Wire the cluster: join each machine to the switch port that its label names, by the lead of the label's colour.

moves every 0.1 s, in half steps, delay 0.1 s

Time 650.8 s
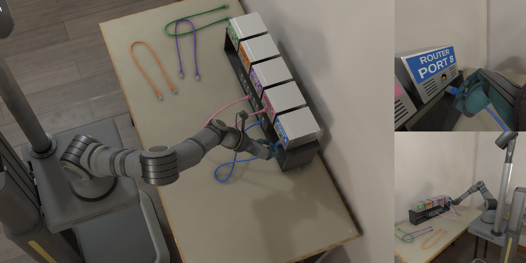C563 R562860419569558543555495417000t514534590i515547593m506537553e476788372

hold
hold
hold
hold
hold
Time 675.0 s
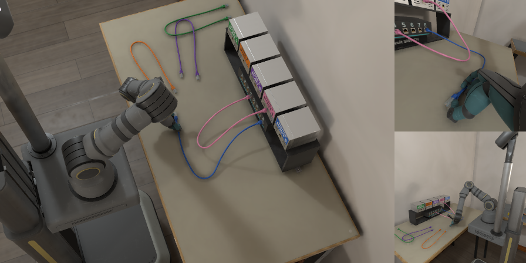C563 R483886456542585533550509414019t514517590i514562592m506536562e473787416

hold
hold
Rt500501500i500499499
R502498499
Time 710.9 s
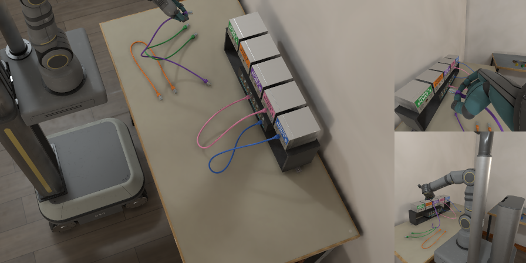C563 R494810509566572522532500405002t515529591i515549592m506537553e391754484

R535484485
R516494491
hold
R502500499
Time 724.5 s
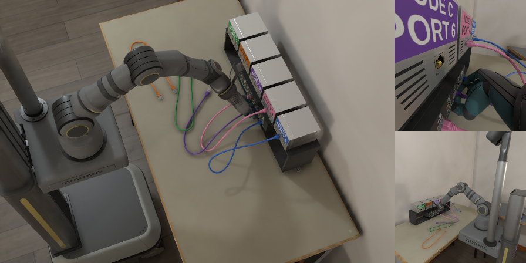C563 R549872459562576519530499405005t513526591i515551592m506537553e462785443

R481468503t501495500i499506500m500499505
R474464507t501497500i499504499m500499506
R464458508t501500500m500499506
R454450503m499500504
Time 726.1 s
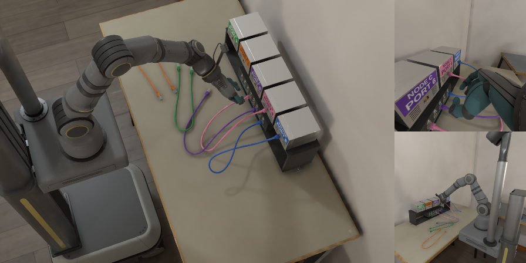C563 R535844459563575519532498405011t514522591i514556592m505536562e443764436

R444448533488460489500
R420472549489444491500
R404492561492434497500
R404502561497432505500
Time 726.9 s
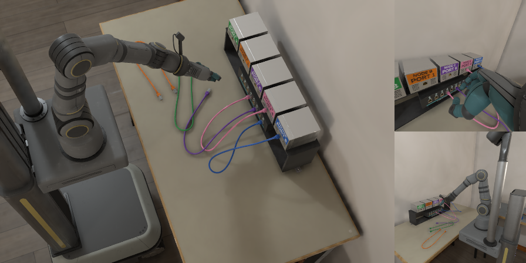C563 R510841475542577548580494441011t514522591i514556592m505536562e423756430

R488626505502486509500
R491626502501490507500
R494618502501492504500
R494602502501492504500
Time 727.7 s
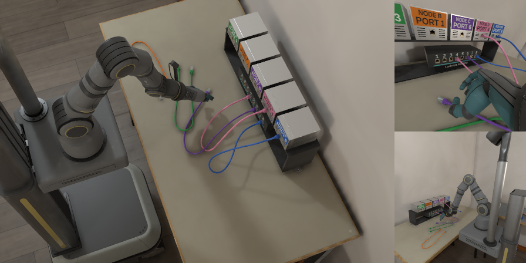C563 R506876476530579553587500451011t514522591i514556592m505536562e450769438

hold
hold
hold
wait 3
R508510512500498500500t500499500i500502500
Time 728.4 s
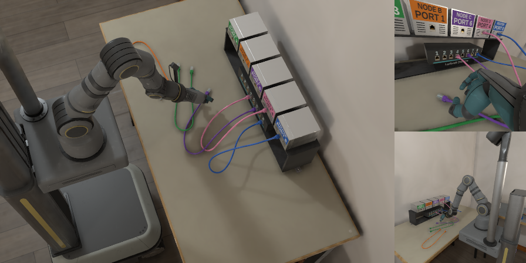C563 R506877476530579553587500451011t514522591i514556592m505536562e450769438

R516524524502496499500e529526506
R521540532i500501500
R522546534502496499500t500499500
R517542525
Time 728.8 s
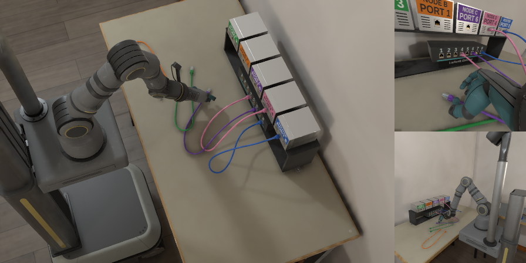C563 R509883481529579554588500453013t514522591i514558592m505536562e456775440

R512534516
R505520506
hold
hold
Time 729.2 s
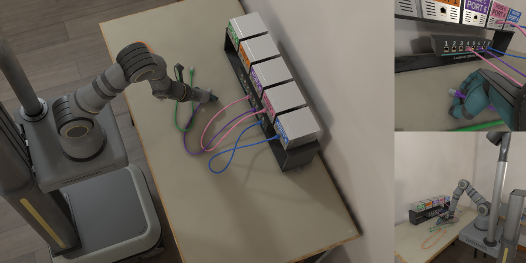C563 R510887483529579555589500454013t514521591i514558592m505536562e459780442

R500498500
hold
hold
hold
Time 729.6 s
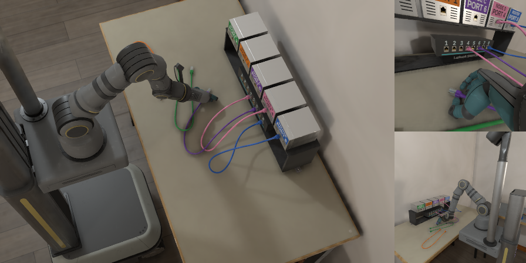C563 R510887483529579555589500454013t514521591i514558592m505536562e459780442

hold
Rt500503500i500497500
Rt500505500i500495500
Ri500495500
Ri501495500
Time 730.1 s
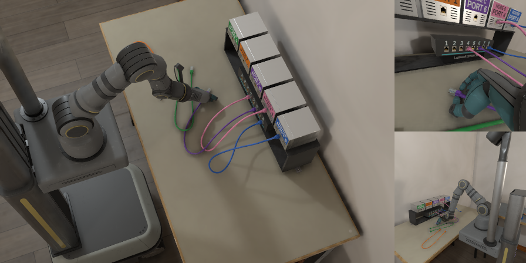C563 R510887483529579555589500454007t514525591i515554592m505536562e459780442

Ri501495500
Rt501501500i501495500
Rt500502500i500495500
Rt500498500i500499500
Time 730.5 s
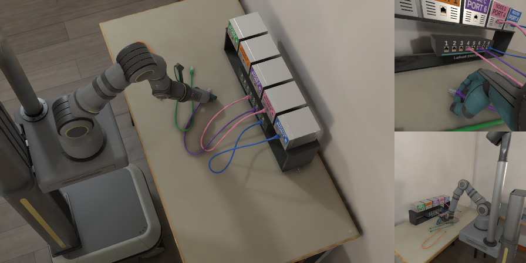C563 R510887483529579555589500454004t515526591i515549592m505536562e459780442

Rt501510495i502489493m500500499
Rt503521487i505480484m501500498
Rt505528479i507475477m501500497
R502494499m500500497
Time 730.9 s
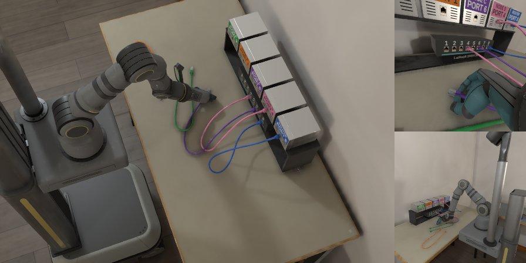C563 R510887483529579555589500454002t515527590i515548592m506536560e459780442

R502488499t504528479i507474476m500500497
R502478499m500500497
R500472500
R500478500m500500497
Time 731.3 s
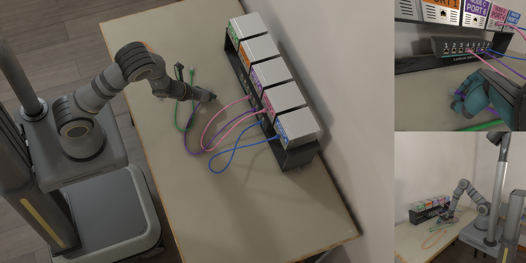C563 R510884483529579555589500454001t516528591i515549592m506536556e457777441

hold
hold
R502498499
Rm500501499
R500496497
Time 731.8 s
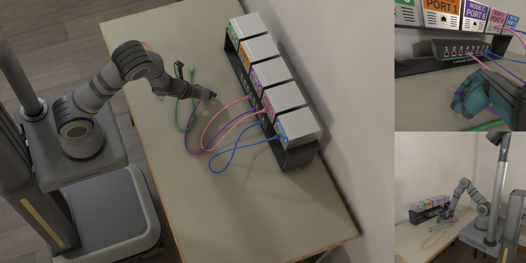C563 R510883483529579555589500454001t516528591i515549593m506536554e456776441

R500484497
R502466499
R502440499501502502500
R503418497502504499500
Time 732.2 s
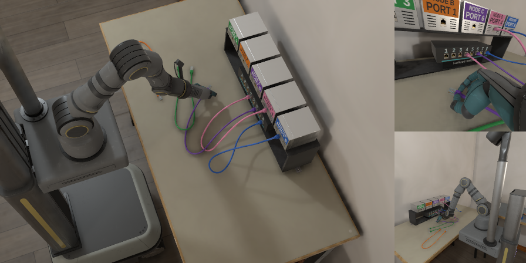C563 R510879483529579555589500454002t516528591i515549593m505537553e453772440

R503396495
R503380495502504499500
R503370495503504500500
R503368495504506499500
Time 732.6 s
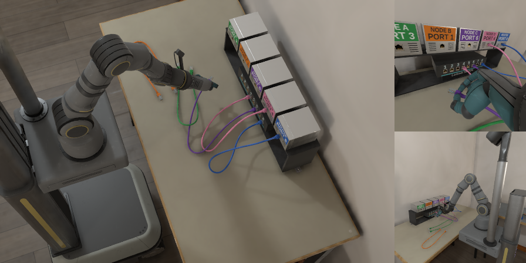C563 R511861482531578555587500451002t516528591i515549593m505537553e437761435

R505370490504508499500
R510378481505512496500
R523414450512526492500
R539458417518540487500
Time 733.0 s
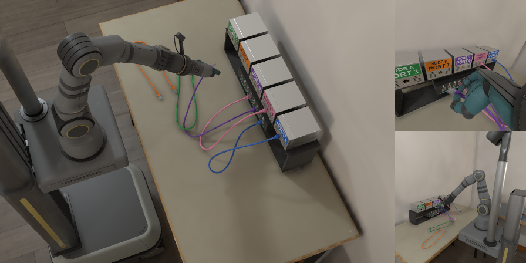C563 R512839480535576555585500447002t516528591i515549593m505537553e422756429

R562492400520550483500
R578508410520550480500
R584536444515542481500
R582564475512532484500
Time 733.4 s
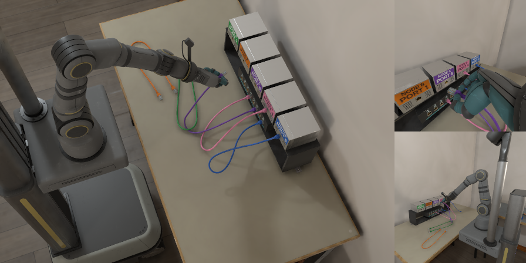C563 R523836465557565550566500425002t516528591i515549593m505537553e428757430

R567570500508518488500
R553558509508504491500
R539540511506496492500
R532528509505494493500
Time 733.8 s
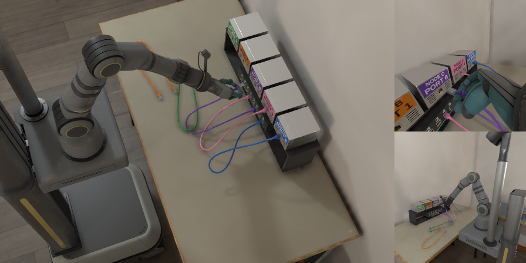C563 R535847464566558548559500419002t516528591i515549593m505537553e443764435

R525522507
R518514505502496496500
R513508502
R506502500
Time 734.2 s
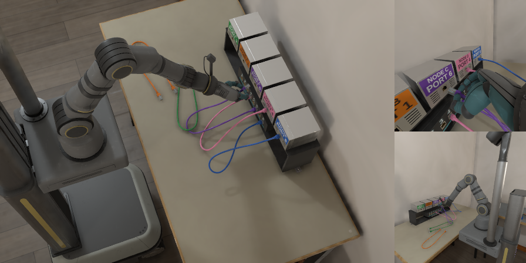C563 R539850465567555550561499421002t516528591i515549593m505537553e448767436

hold
hold
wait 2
R505500503
R512500508500500503500
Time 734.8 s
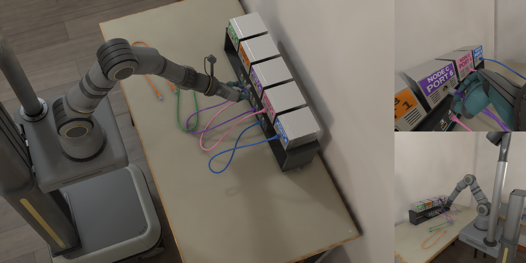C563 R539850466567554551561499421002t516528591i515549593m505537553e448768436

R515500508
R515500505
R514500504
R511500504
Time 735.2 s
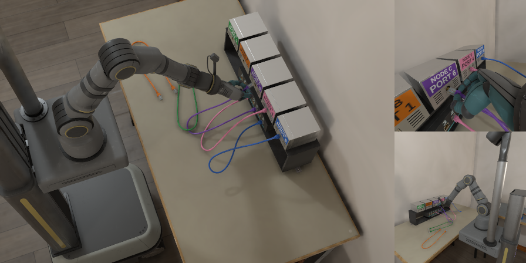C563 R542851467566555551561500421002t516528591i515549593m505537553e449769436

R507498502
hold
hold
R502500499
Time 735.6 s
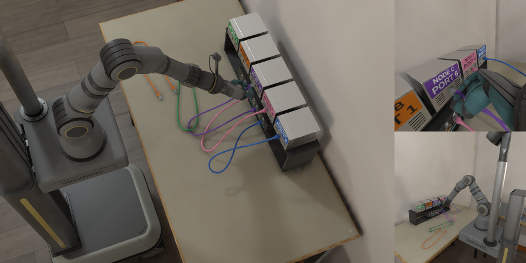C563 R543851467566555551561500421002t516528591i515549593m505537553e450769437

hold
hold
hold
R503500500
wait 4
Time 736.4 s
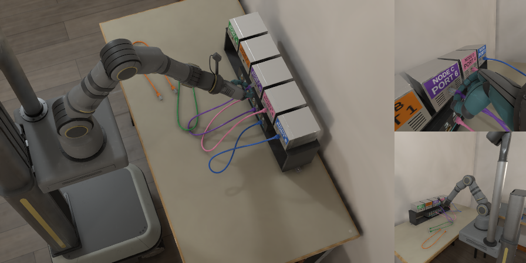C563 R543851467566555551561500421002t516528591i515549593m505537553e450769437

R502502499
R503504497
R503506497
R503506497
R505506496
R505504496
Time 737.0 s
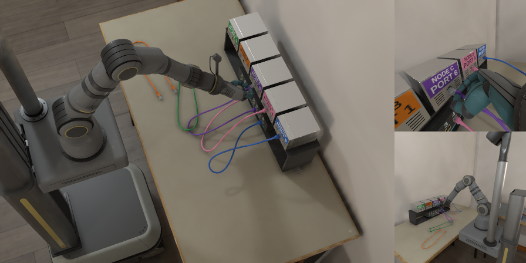C563 R543852467566555551561500421002t516528591i515549593m505537553e450770437

R505504493
R505500493
R505500493
hold
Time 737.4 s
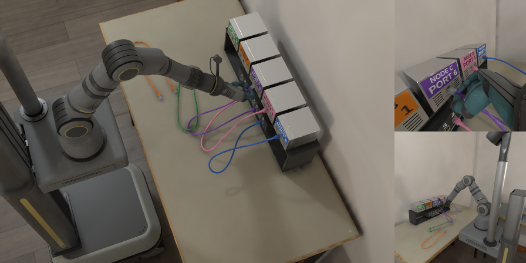C563 R544852466566555551561500421002t516528591i515549593m505537553e451770436

hold
hold
R503500497497506503500
R502498499495510507500
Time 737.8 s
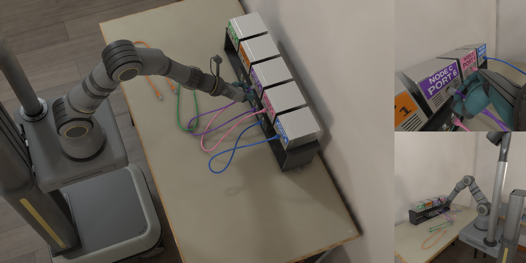C563 R544852466566555551561500421002t515528591i515549593m505537553e451770436

R502498499492514512500
R500496500492514515500
R500496500490516516500
R501496502490516519500
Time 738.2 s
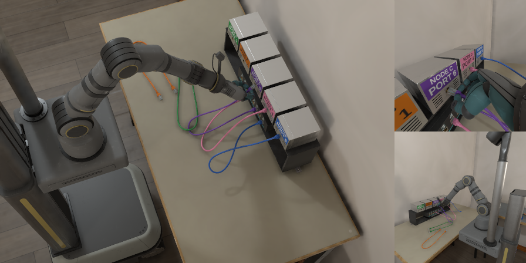C563 R544852466566562543555500416002t515529591i515549593m505537553e449769439

R501496502490516519500
R501496502492514518500
R501496502492514515500
R501496502493512517500
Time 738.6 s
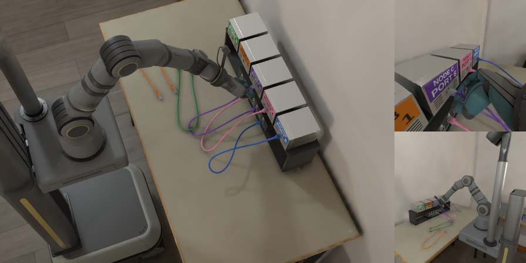C563 R543851466562570534547500412002t514529591i515549593m505537553e450770440

R501496502493512517500
R501496502495512515500
R503496503495512512500
R503496503496510511500
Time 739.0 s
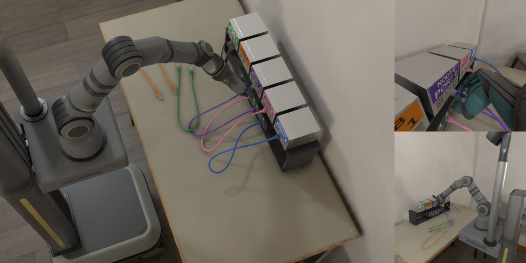C563 R543850467558577526540501409002t514529591i515549593m505537553e451771440

R503498503497508508500
R503498503498506507500
hold
hold
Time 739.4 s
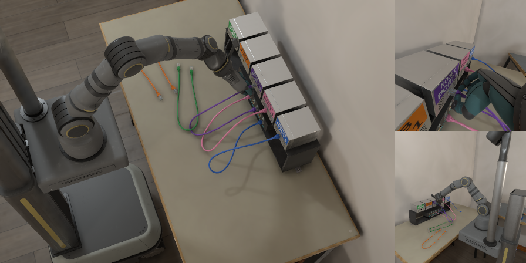C563 R543850467555580522536501407002t514529591i515549593m505537553e452773441

hold
R504500502500502500500
R507500502
R508500503500504500500
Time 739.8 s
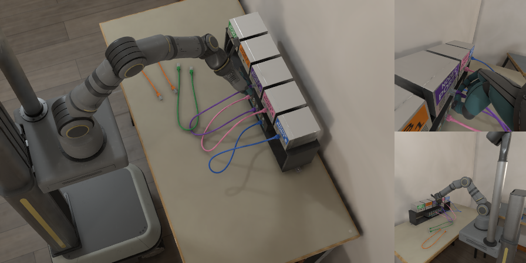C563 R543850467555581521535501406002t514529591i515549593m505537553e453773441

R511500504
R515500505
R515500505
R518500505
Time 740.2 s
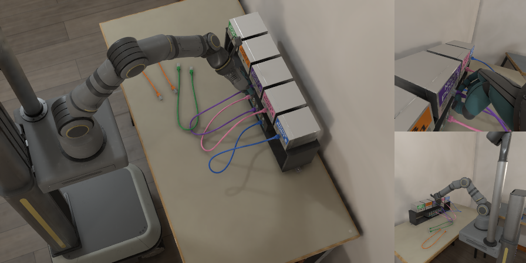C563 R544850467555581520533501406002t514529591i515549593m505537553e454774442

R522500507
R524500509
R521502506
hold
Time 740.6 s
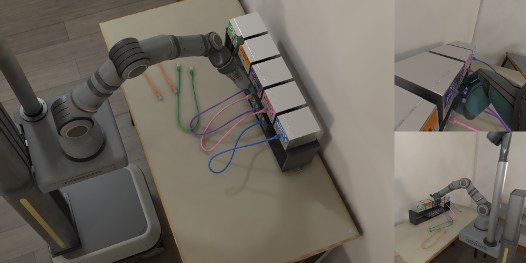C563 R546850468555581520533501406001t512529590i515549593m505537553e455776442

hold
hold
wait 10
R504500499
R500500494500500500500
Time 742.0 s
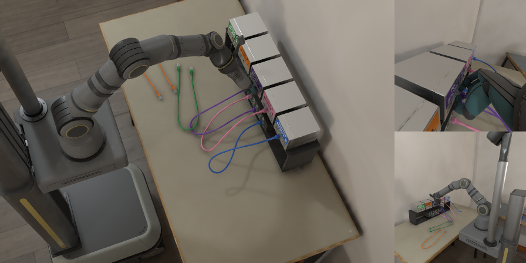C563 R547850468555581520533501406002t512529590i515549593m505537553e455776442

R498502494
hold
hold
hold
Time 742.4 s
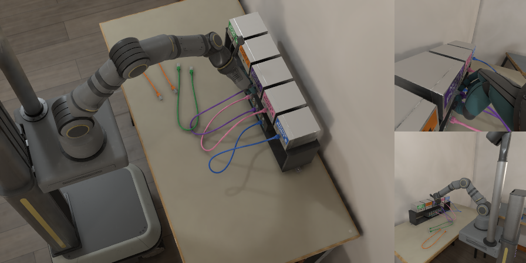C563 R546850468555581520533501406001t513529591i515549593m505537553e455775442

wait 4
Rt507527479i507474476m500501499
R503498497t504514492i503485491
R502498496t500499500i500499500m500499500
R496498495i500501500m500499501
R486500493t500498500i500502500
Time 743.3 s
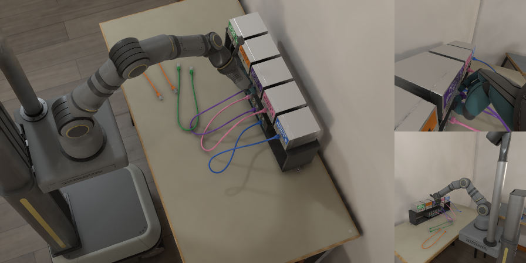C563 R546850468555581520533501406003t512527591i515549593m505537553e454775442

R479500494t500498500i500503500
R476500494t500497500i500504500
R485498498t501498500i500504499m500500504
Rt502500500i500502499m500500505
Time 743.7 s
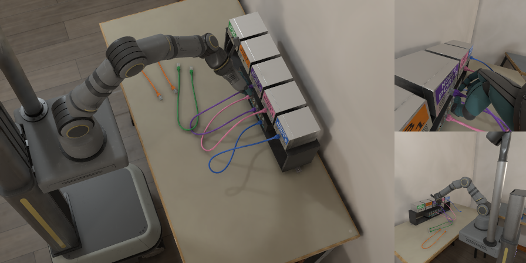C563 R542850467556581520533501406008t513524591i515553593m505537554e452773441

R497500500m500499506
Rm500500505
hold
Rt500502500i500496500m500500502
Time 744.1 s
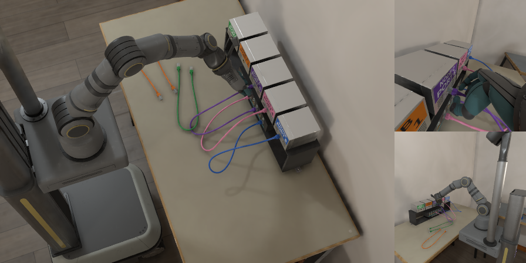C563 R542850467555581520533501406007t514525591i515554592m505536561e452773441

Rt500504500i500494500
R500498500m500500501
Rt500503500i500494500
Ri500500499
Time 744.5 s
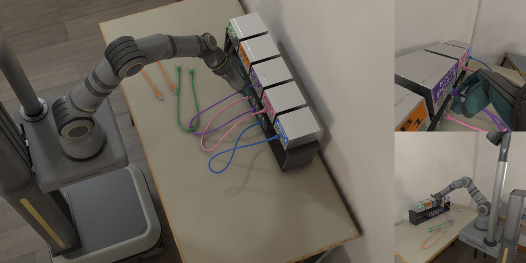C563 R542850467555581520533501406001t514529591i515549593m506536562e452773441

R500500503t500503500
Rt501504497i502492496
R500500500t502515490i504482488m500500498
Rt504523481i506474478m500500497
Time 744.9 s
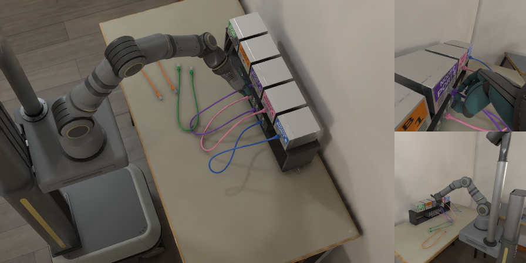C563 R542850467555581520533501406001t515529591i516548592m506536562e452773441

Rt505527477i507474475
Rt505528477i507473475m500500497
hold
Rm500500497
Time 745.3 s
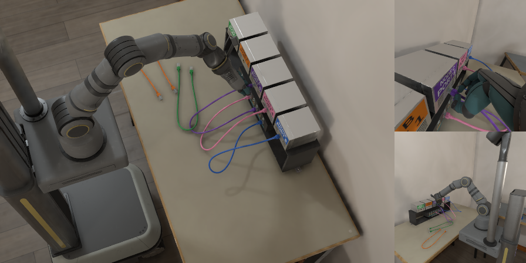C563 R542850468555581520533501406000t514530591i515548593m506537558e452772441

R504500499500502500500t505527476
R506500500500504500500
R510500502500506500500i507472473m500500497
R513502502501506502500
R517502504
